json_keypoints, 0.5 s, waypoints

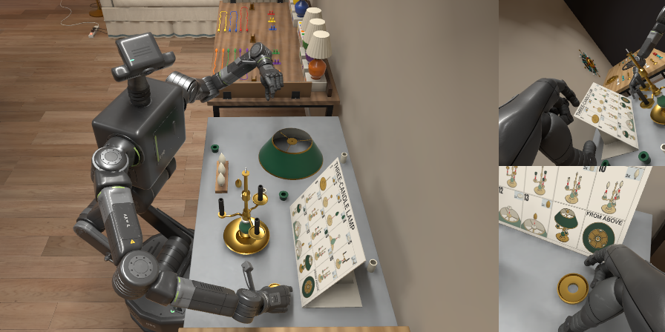R 535 -229 33, -24 47 -85, 89 45 0, 69, tips 15 -10 124, 15 103 124, 7 44 74, -10 41 66, -21 39 59. L 327 371 342, 35 -54 -76, -41 64 -65, 38, tips 15 -11 114, 15 -83 114, 6 -44 74, -10 -40 66, -21 -39 59. Base. Camera 681 -864 1197, -24 69 -69, 94 33 0
{"right": {"points": [563.8, -285.1, 135.3, 495.6, -248.6, 33.4, 574.6, -208.6, 33.3], "thumb": [15.0, -10.2, 123.6], "index": [14.7, 102.9, 124.4], "middle": [6.6, 43.8, 73.8], "ring": [-9.8, 40.7, 65.7], "little": [-21.2, 39.3, 59.3]}, "left": {"points": [285.4, 436.0, 433.2, 315.6, 389.2, 323.1, 339.3, 352.2, 360.4], "thumb": [14.9, -10.8, 113.5], "index": [15.0, -83.2, 114.3], "middle": [6.1, -43.7, 73.9], "ring": [-9.9, -40.4, 66.0], "little": [-21.1, -39.5, 59.4]}, "base": [0.0, 0.0, 0.000]}

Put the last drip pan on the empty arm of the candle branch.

{"right": {"points": [563.8, -278.7, 134.6, 501.9, -239.0, 32.7, 568.4, -205.4, 32.7], "thumb": [15.0, -0.7, 124.2], "index": [14.7, 87.1, 120.6], "middle": [6.6, 43.4, 73.1], "ring": [-9.8, 40.7, 65.8], "little": [-20.9, 39.4, 59.4]}, "left": {"points": [285.3, 436.0, 433.2, 315.6, 389.1, 323.2, 339.3, 352.2, 360.4], "thumb": [14.7, -10.4, 113.7], "index": [15.0, -82.4, 114.7], "middle": [6.1, -43.7, 74.0], "ring": [-9.9, -40.4, 66.1], "little": [-20.8, -39.5, 59.5]}, "base": [0.1, 0.0, 0.000]}
